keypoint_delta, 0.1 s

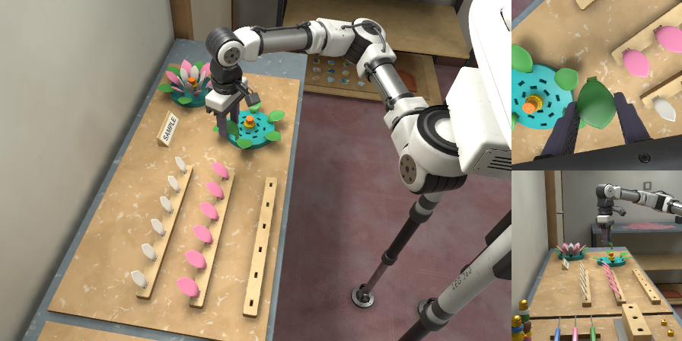R -40 703 728, 2 100 -1, -52 0 -85, 41. Base. Camera 1652, 3 77 64, 100 -4 0

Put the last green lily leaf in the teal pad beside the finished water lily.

R495501564500500496499500508 B500500500
